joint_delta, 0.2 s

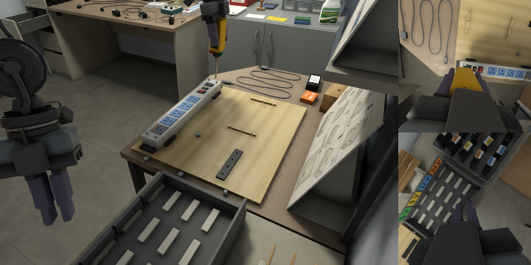R joints -38 51 12 109 -38 -51 106, 310 -528 199, 30 -30 -91, -70 -71 0, 14. L joints -37 30 -30 133 18 -78 21, 207 187 212, 19 -1 -98, -5 -100 0, 46. Torso joints 680. Base. Camera 616 -615 531, -41 66 -63, 86 51 -3

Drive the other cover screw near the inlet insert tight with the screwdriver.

R501500499499501500499500 L498523483506512506515490 B500500500
